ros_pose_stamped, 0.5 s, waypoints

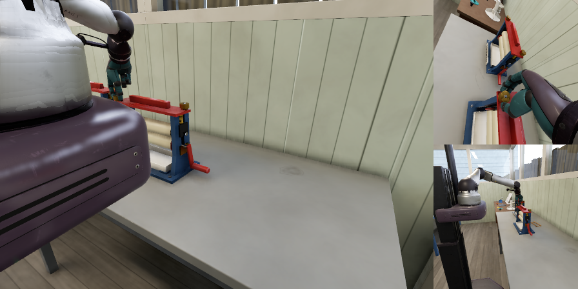R 478 426 227, -2 -1 -100, 47 88 -2, 20, tips 8 29 123, 25 63 125, 6 65 124, -10 42 56, -22 41 51. Base. Camera -15 -265 397, 79 47 -40, 52 -85 2
pose: {position: {x: 0.4780, y: 0.4258, z: 0.2275}, orientation: {x: -0.245, y: -0.970, z: 0.007, w: 0.006}}
gripper: {position: 0.0200}
thumb: {thumb_x: 0.0081, thumb_y: 0.0291, thumb_z: 0.1231}
index: {index_x: 0.0247, index_y: 0.0634, index_z: 0.1245}
middle: {middle_x: 0.0065, middle_y: 0.0647, middle_z: 0.1244}
ring: {ring_x: -0.0099, ring_y: 0.0424, ring_z: 0.0558}
little: {little_x: -0.0218, little_y: 0.0414, little_z: 0.0509}
base: {forward: 0.0000, left: 0.0000, turn_left: 0.000}

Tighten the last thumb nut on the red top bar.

pose: {position: {x: 0.4783, y: 0.4256, z: 0.2285}, orientation: {x: -0.652, y: -0.759, z: 0.000, w: 0.001}}
gripper: {position: 0.0000}
thumb: {thumb_x: 0.0231, thumb_y: 0.0463, thumb_z: 0.1184}
index: {index_x: 0.0218, index_y: 0.0558, index_z: 0.1218}
middle: {middle_x: 0.0057, middle_y: 0.0578, middle_z: 0.1215}
ring: {ring_x: -0.0106, ring_y: 0.0423, ring_z: 0.0556}
little: {little_x: -0.0210, little_y: 0.0407, little_z: 0.0515}
base: {forward: 0.0001, left: -0.0003, turn_left: 0.000}
